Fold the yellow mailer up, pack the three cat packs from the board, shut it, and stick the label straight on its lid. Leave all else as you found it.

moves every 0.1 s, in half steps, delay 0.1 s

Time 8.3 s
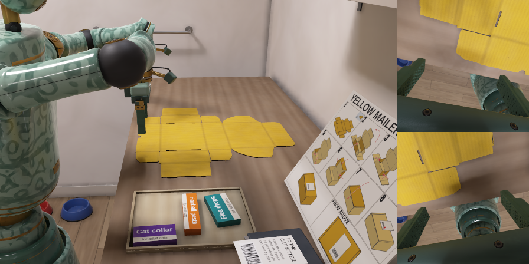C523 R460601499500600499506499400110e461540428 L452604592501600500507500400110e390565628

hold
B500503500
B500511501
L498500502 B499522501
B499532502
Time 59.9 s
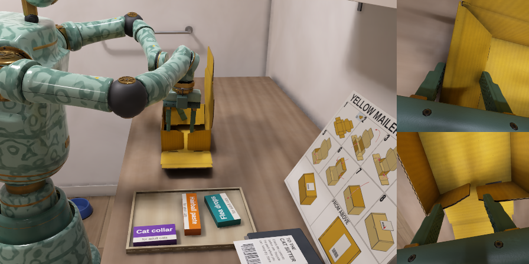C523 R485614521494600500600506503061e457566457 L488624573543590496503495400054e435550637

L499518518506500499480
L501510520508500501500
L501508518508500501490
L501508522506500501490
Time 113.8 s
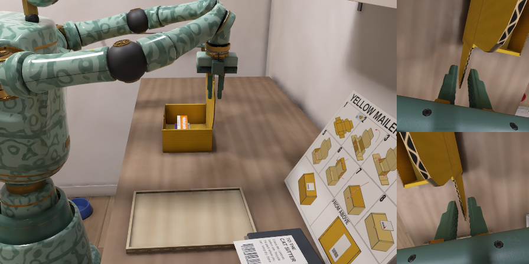C523 R511584512498599513600501504017e458546461 L508584588497599486400497497013e443544620

L500498500500500500496
R498498500500500500496
L498498500500500500497
R498498500500500500497 L498498500
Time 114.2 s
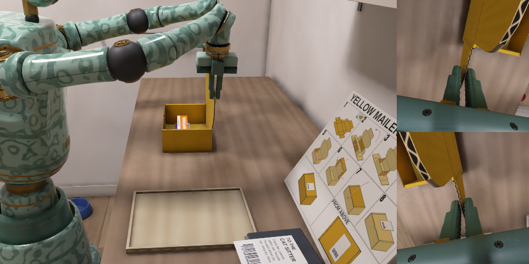C523 R511584512498599513600501504008e458546461 L509584588497599486400497497002e443544620

L498498500500500500497
R498500498500500500497
R498498500500506500500 L496498499502496500500
R488498500500530500500 L488498498502470500505e487486522
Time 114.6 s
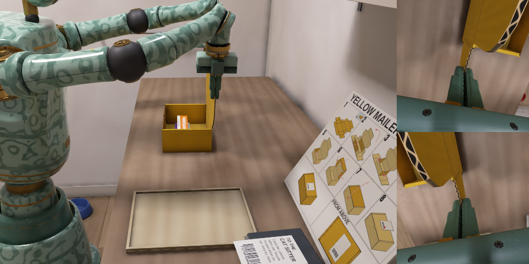C523 R511584512498599513600501504002e458546461 L508584588497599486400497497002e443544620

R478498501498556498505 L479498495502444500500
R473498506498568498500 L473498492502432500500
R473498510498570500500 L474498490502430500500
R476498514498570500500 L476498485502430502500
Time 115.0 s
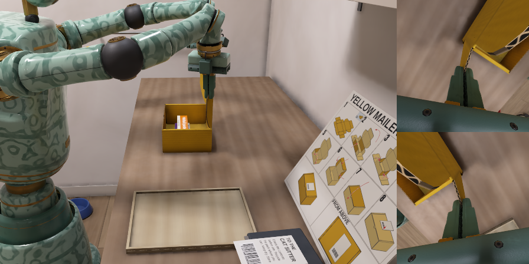C523 R507584513504599511592500462002e456543456 L504583587504599488410498456002e439541627

R476496516498570500500 L479498481500430502500
R479496519498570500500 L483498478500430500500
R483498521498570500500 L485498478502430500500
R485498524498570500500 L486498476500430502500
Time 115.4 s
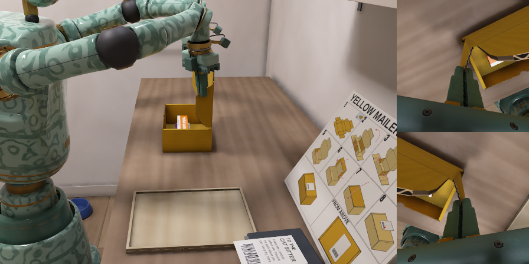C523 R502583517509599506559500419002e454537455 L500583583509599493446499416002e436535630

R488496526498570500500 L490496473500430500500e498464476
R492496527498570500500 L494496473502430500500e499462468
R492498526499564496500 L494498475502436498500e500468470
R480506515501538482500 L483506484499460482500
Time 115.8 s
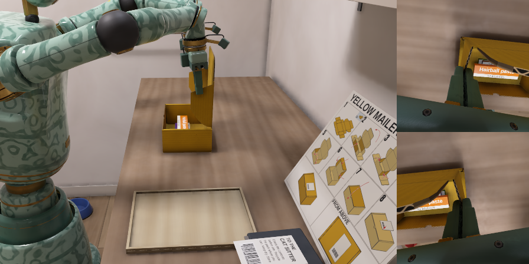C523 R500583522510599499509499400002e453530462 L498583577511599500497500400002e436528625

R466512505501512465500 L467514495499486466500
R458518500502502459500 L457518498500500462500
R462520500502500459500 L459522498502502461500
R465526499500498460500 L463528497502500461500
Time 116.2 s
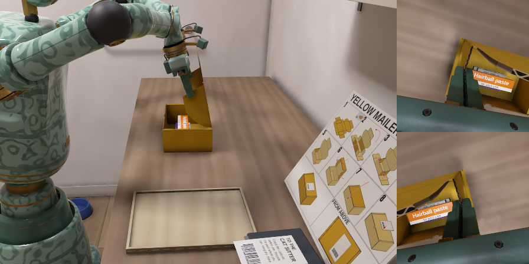C523 R493587523535594499498500400002e450525458 L491587576536593502508499400002e430523631

R465528499500500460500 L465530497502500461500
R467530499502500461500 L467534499502502461500
R472532500502498461500 L469536498502502461500
R474536500500498460500 L474540500503502463500
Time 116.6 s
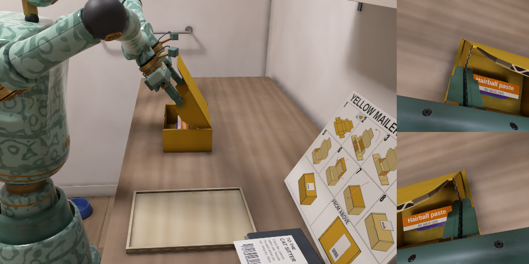C523 R486594523563578500498501400002e449522456 L484593576564577503507498400002e426524637

R476536500498496460500e518520550 L476542502505504463500
R480538499496496460500e526540553 L480542501507506463500e531578503
R484538500498494462500e537588533 L484542500507506463500e531604505
R487530506500494470500e545662477 L490534499505504469500e521600507
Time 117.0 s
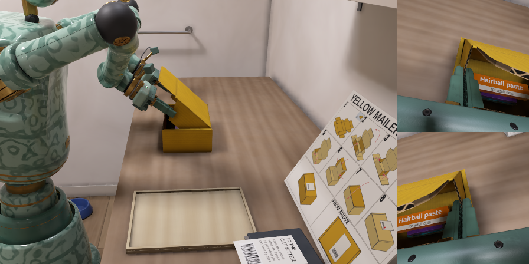C523 R481602522583555500501500400002e452526467 L479602576584554502504499400002e430535639

R492522503500498476500e531696449 L493526497505502477500e512582500
R498520498498500476505e506674457 L495522497505500479500e508572501
R498516498499500478500e490630473 L496522499503500481500e504566499
Re489574483 Le498542502
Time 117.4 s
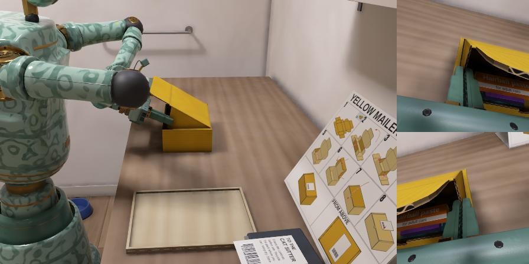C523 R479608522592539502502500400002e458562460 L477607576593538503503499400002e433554640

R502496500498500502500e494528487 L500500500503500504500e495514509
R508478499497500521500e499486482 L506480499501500522500e488474514
R512462500497502537500e501454478 L512462500499500536500
R516452502501504544500 L518454499498498543500
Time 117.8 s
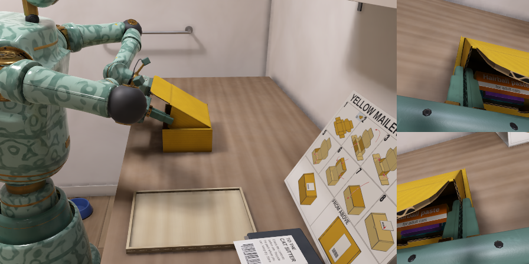C523 R480606522589546501502500400002e457570456 L478605576589546502503499400002e432557642

R520454501501504544500 L520454499497496545500
R521458503502504540500e500446484 L522460497496494543500
R521464503501504534540e499454492 L522464497495496535540
R512478502501502520540 L512478498497498519540
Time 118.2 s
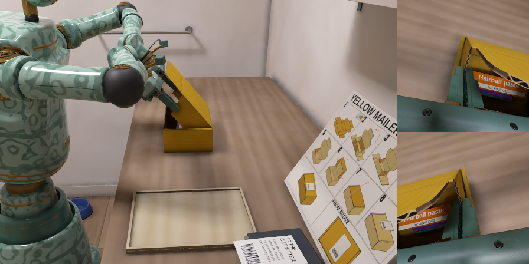C523 R484596523569572500498501400002e457558452 L482596576569572503507498400002e428540643

R502490502501500506540 L504490499501500504540
R498498500500500500540 L500496500502500500513
R500498500500500498540
R500498500500500498538
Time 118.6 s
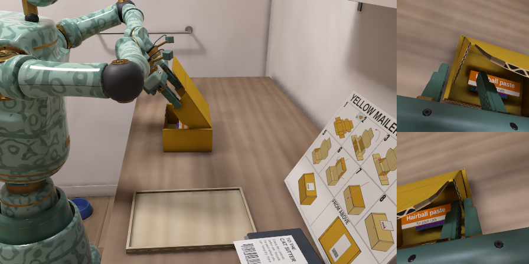C523 R485594523564577500498502400022e456555451 L483594575565576503507497400045e428537642

hold
L500500500
hold
hold
R459502496497498505500 L461494510503508508500
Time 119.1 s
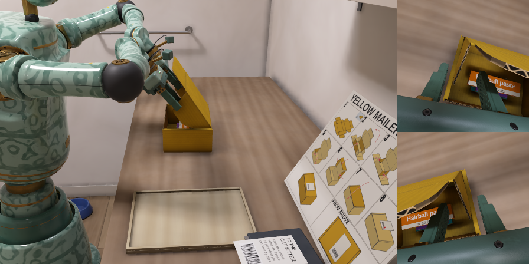C523 R485594523565576500498501400044e456555451 L483594576565576503507498400045e428537642

R424504493495492509495 L429490527508518515500
R438502493501478510500 L449482554515528518500
R471506492509462509494 L491478574522536523503
R493512491515454508500 L520474564522540525500
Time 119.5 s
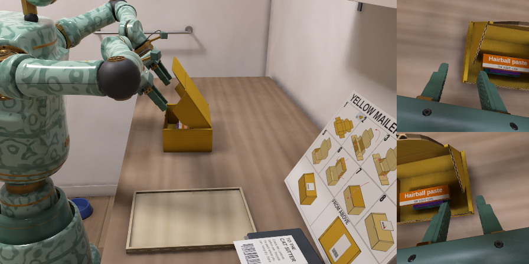C523 R473595522560580508511502401033e456553449 L474592584557582500490506401045e420536650

R499510492517452508493 L529466544520542525505
R497508494517452508500 L534460525519546521500
R499508494515452506494 L538458511517546520503
R501510494515450506500 L541460504517546522500
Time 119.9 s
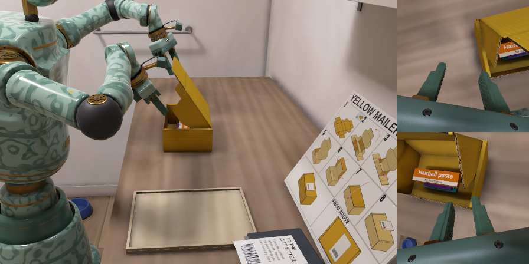C523 R473597521546580538545516412020e447568431 L481584593541591497456517412054e415536654

R499510496519450503496 L541460502517548522503
R500510500521454493500 L538460498515548520500
R500510502522456483495 L536462495515546518504
R500510502523460476500e453544473 L532466487515546518500
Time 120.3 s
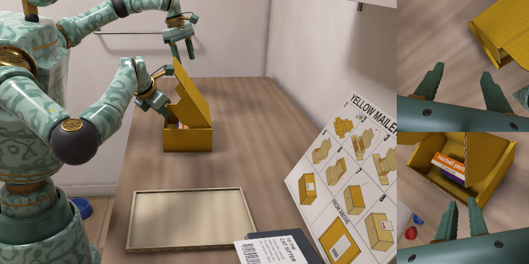C523 R473600520530572563573525437011e436577420 L490575593524597496425516436061e423532645

R499512504524460474497 L529470475515548520506
R499512506524460474500 L526474456511548517500
R501512506526462474500 L521478436506550515507
R501512506526462474500 L512486419504550516500
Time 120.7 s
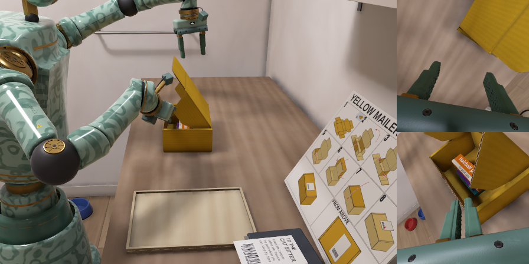C523 R474602521520554582592518466007e427586415 L496569585509600499405508469074e433529631

R503510506524462474493 L506494408504546514500
R505512507524464474500 L502498403501532508500
R507516509521468477500 L496500404500514502500
R518522515512480486500 L492502404500504500500
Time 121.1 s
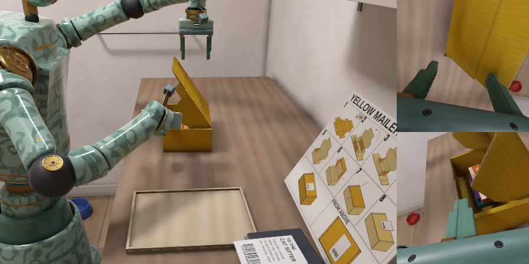C523 R475605522504535594600503494000e424595418 L497568564500600500400500499074e441529611

R527528520 L493502410
R520530515 L496502446
R511524504 L498500484
R502514502
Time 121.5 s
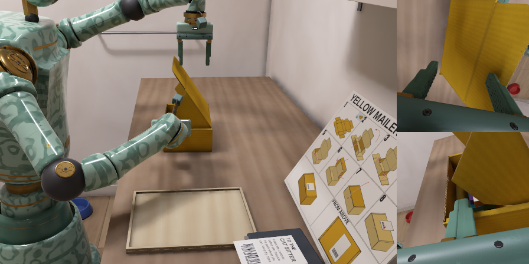C523 R480611525500531595600499501000e426601425 L496569549499600501400499499074e444529597

L500500502
hold
hold
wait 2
L502500500
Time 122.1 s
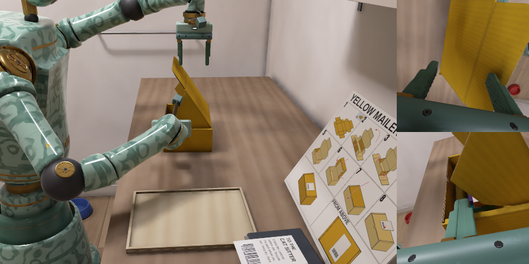C523 R480611526500531595600499500000e426602426 L496569549500600500400500499074e444529597

hold
L502500500
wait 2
L476514500
L449528499
L447534500
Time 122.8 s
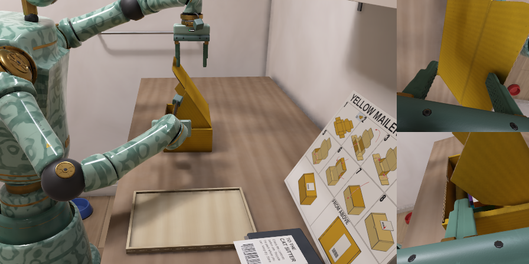C523 R480611526500531595600499500000e426602426 L492571549500600500400500499073e443529600

L459534498
L471532498
L478530499
L480536499
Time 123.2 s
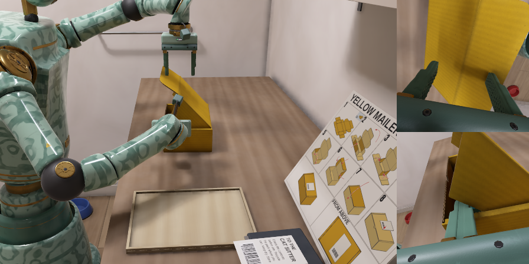C523 R480611526500531595600499500000e426602426 L484578549500600500400500499073e443531608

L480542499500500502503
L486542500500500502503
L492544499500502500503
L502546500502502500500
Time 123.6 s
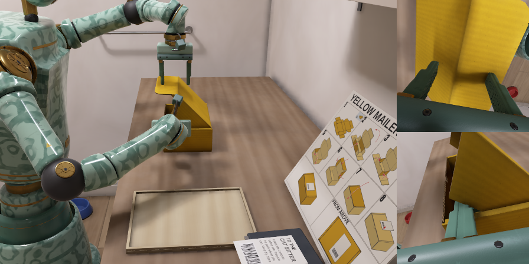C523 R480611526500531595600499500000e426602426 L480586549500600500400500499073e443534611

L512544500
L522542501
L529538502
L535530501
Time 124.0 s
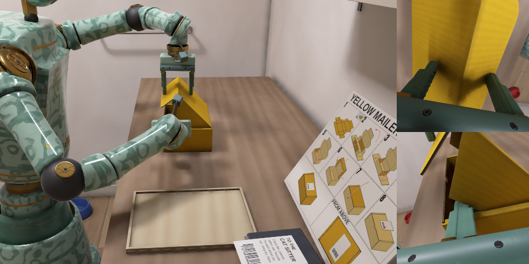C523 R480611526500531595600499500000e426602426 L483594549499600501400499499076e445540611

R499510496 L535522501499500496483
R495502495 L516510500499500480500
R490492489 L496500501501500467497e489486534
R485482470 L492496501500500476500
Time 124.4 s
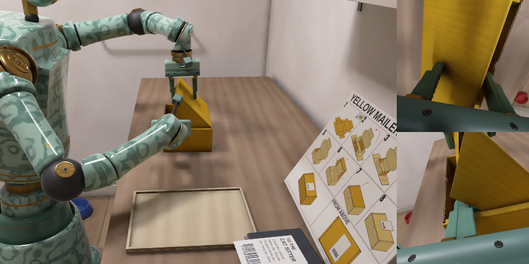C523 R480611526500531595600499500000e426602426 L488598549509600500400509499058e446543610

R485478452
R491488467 L498504500501500510500
L498510498501500518500
R500500500 L496516501499502508500
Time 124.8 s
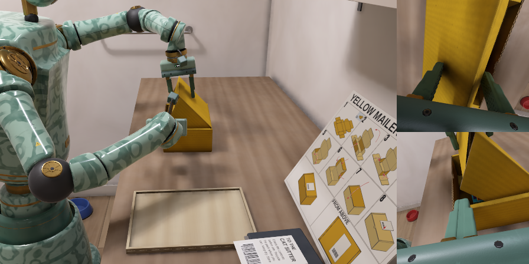C523 R477608518500532595600499500000e422599420 L486597549511599501401511499059e445541613

L492518501501502494500
L490518501502500488500
L490520501500500488500
L492520501500500488500
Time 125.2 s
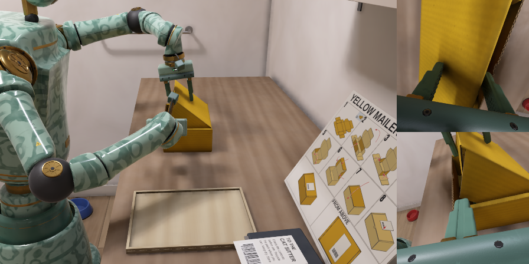C523 R477608518500532595600499500000e422599420 L485600549516599501401516499059e445543614

L492522501500500488500
L494522501502500488500
L494522501502500490500
L494522501501500490500
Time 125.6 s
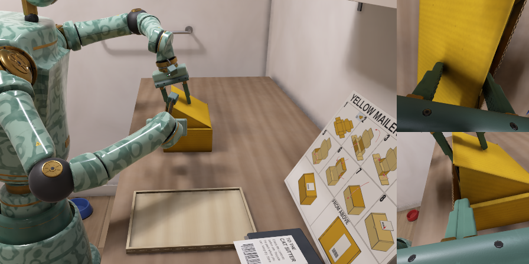C523 R477608518500532595600499500000e422599420 L484604549527596501404527499059e444544617

L496520503501502490500
L498514502501502494500
hold
hold
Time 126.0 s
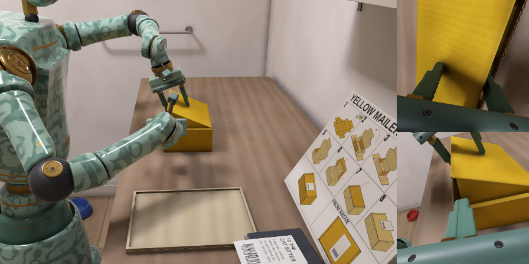C523 R477608518500532595600499500000e422599420 L483607549534594500406534500059e444546618

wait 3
R500502500
hold
R500500500
hold
hold
L494502503500498528510
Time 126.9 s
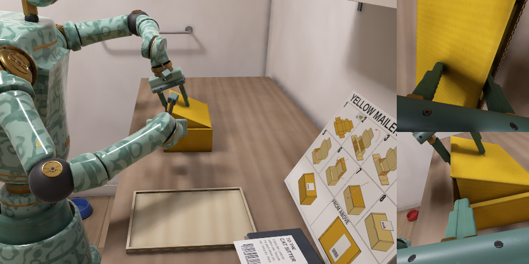C523 R477608518500532595600499500000e422599420 L483607549534594500406534500059e444546618

L488500502500498553527
L484500498499500547500
R499498494496502499500 L477504497499502533500
R497486468477506495500 L478514499499502522500
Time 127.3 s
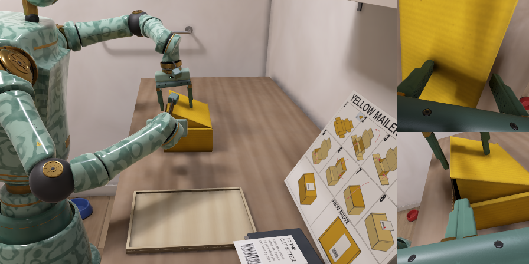C523 R478608518500532595600499500000e422599420 L481606549508600500400508499086e445545615

R495474440458512492500 L484520500500500514500
R497470426450516489500 L490524499501500510500
R499474425448516488510 L492526499501500508500
R504478429449514483509 L494524501
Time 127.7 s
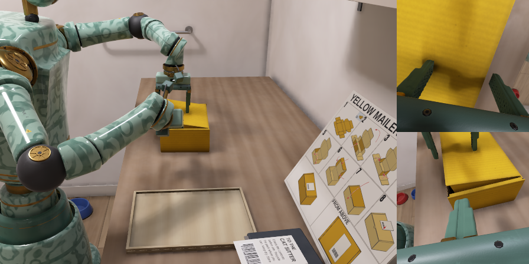C523 R477603507510555583599493493000e421585411 L478610549496600500400496499086e446548613

R508482430450512479508 L496520501
R510484430450510477500
R512486431450508477507 L496508501501500504500
R512486431450508477500 L496496501
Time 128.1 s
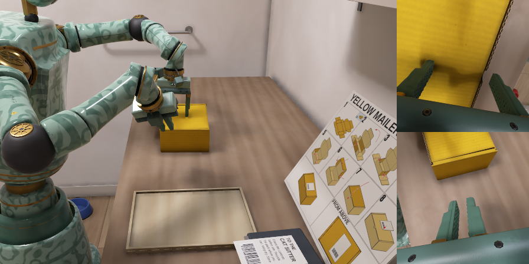C523 R478600493525577558597477488013e420573406 L477612549496600500400496499086e446550613

R512488431450510477506 L499478504
R512488431450510477500 L511448523
R512490431452510477503 L525428545500500500505
R514496433463508471500 L530430562
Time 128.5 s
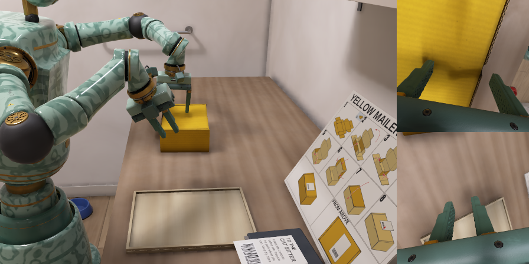C523 R481597476545587520589455495026e420568405 L479607551494600501400494499086e446546614

R516500433477504467500 L527438571500500498505
R518504429490500463500 L525440575499500496500
R518506429500496458500 L526442577501500494504
R520506430501494455500 L528444577501500494500
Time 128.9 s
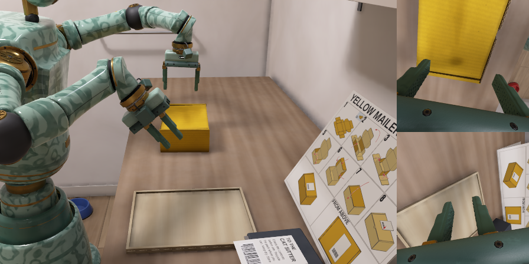C523 R485597460566575502575434501029e409566400 L485592566496600500400496499096e441540623

R520506432501494455500 L525450571501500496500
R521508436504494457500 L515470544
R519508438504494459500 L504490516
R517508439502494461500
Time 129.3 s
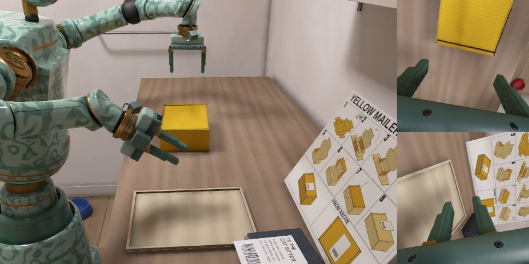C523 R489598445587549506549413503029e390555395 L490582580500600500400500500100e437536629

R516508443502494461500e477506497
R516506445502494461500
R515502441502494461500
R511504440503494465506
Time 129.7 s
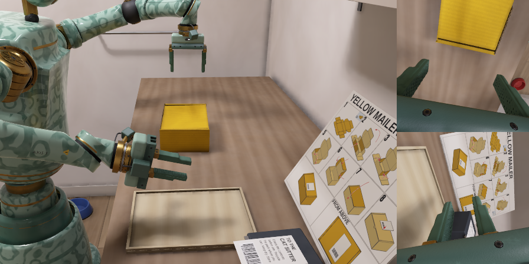C523 R493600432597522510521402502029e384555394 L490582581500600501400500499100e437536629

R512502431
R513500423499498496506
R512498417498498502500
R510498416501500504506
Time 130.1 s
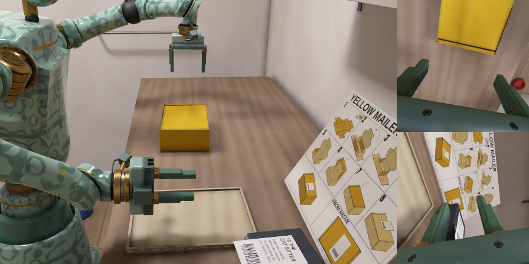C523 R496601416599507513507400502041e384556394 L490582581500600501400500499100e437536629

R507498414501500504500
R508498416499500504506
R508498416
R510498416500500502506
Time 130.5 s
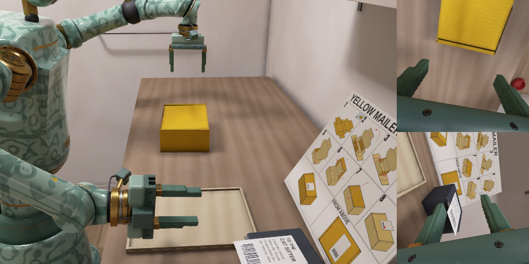C523 R498601397599510513510401502053e384555394 L490582581500600501400500499100e437536629

R510500416501500504500
R507500426501500504500
R502498459
hold
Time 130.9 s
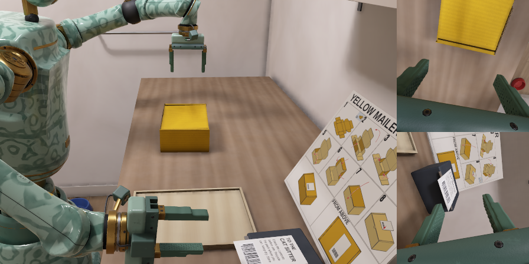C523 R500601380598512513512401502059e388558394 L490582581500600501400500499100e437536629

hold
hold
hold
hold
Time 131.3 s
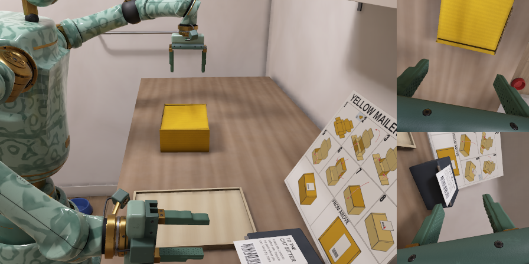C523 R500601377598512513512401502059e388558394 L490582581500600501400500499100e437536629

L498498500
R498496500
hold
L498500500
hold
R500500500500500500478
